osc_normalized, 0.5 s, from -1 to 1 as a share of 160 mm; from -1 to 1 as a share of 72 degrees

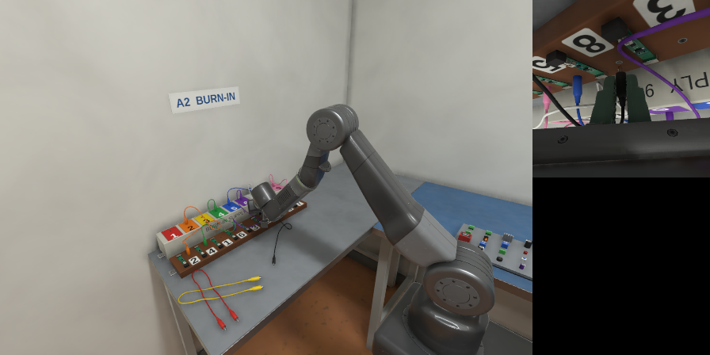R 744 26 860, 61 -34 -71, 49 87 0, 10. Base. Camera 4 563 1406, 72 -57 -39, -64 -76 -7

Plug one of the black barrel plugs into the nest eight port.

[-0.004, -0.004, -0.097, 0.000, 0.000, 0.000, 0.99, 0.000, 0.000, 0.000]
